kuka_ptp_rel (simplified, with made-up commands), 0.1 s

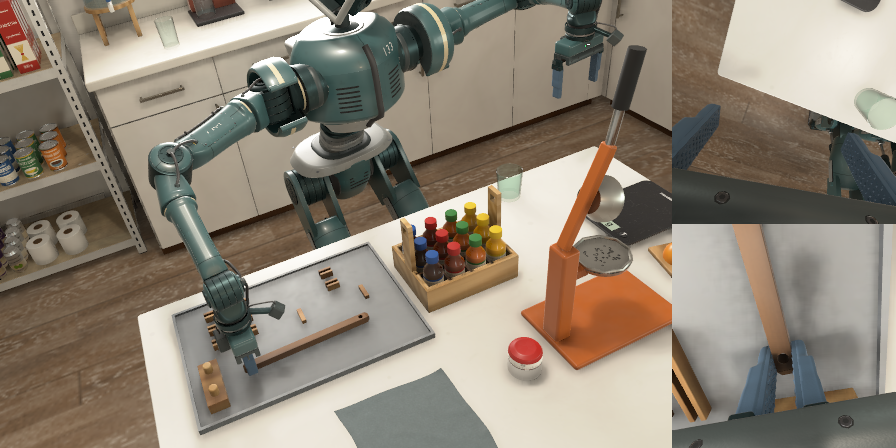R joints 96 70 -122 71 -79 66 -84, 445 -542 782, -1 0 -100, 99 -13 -1, 15. L joints 6 96 9 111 101 -101 22, 345 443 999, 0 0 -100, 0 -100 0, 110. Torso joints 334. Base. Camera 1293 -668 1720, -73 32 -61, 50 85 -15

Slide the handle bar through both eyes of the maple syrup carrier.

R: PTP_REL {A1 2.68, A2 1.93, A3 0.48, A4 4.94, A5 -2.32, A6 2.55, A7 4.02}
R: GRIP(0.0)
L: PTP_REL {A1 -0.09, A2 0.08, A3 0.03, A4 -0.01, A5 0.05, A6 0.08, A7 0.00}
